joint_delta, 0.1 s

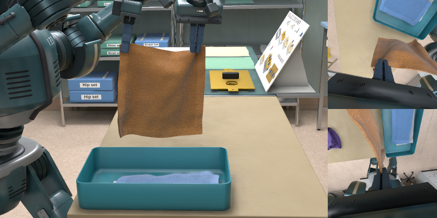R joints 125 -19 -82 63 -49 108 -124, 283 156 328, -17 -12 -98, 56 -83 1, 3. L joints 136 39 -117 87 124 -111 -15, 427 260 321, -19 17 -97, -82 -56 6, 3. Torso joints 365. Base. Camera 1017 -852 576, -50 81 -32, 85 52 -3

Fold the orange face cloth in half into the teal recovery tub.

R509507487507514491499497 L499494502495501499496502 B500500500
